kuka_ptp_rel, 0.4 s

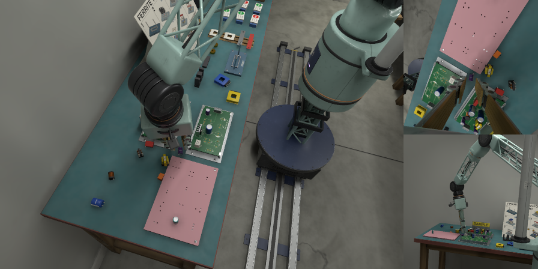R joints -52 56 84 -7 53 125, 559 634 50, -6 -23 -97, 92 37 -14, 30. Torso joints 158. Base. Camera 418 1045 772, 9 -54 -84, -96 -28 7

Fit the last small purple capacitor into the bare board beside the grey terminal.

PTP_REL {A1 0.01, A2 0.66, A3 0.96, A4 0.04, A5 -2.14, A6 0.65}
GRIP(22.4)
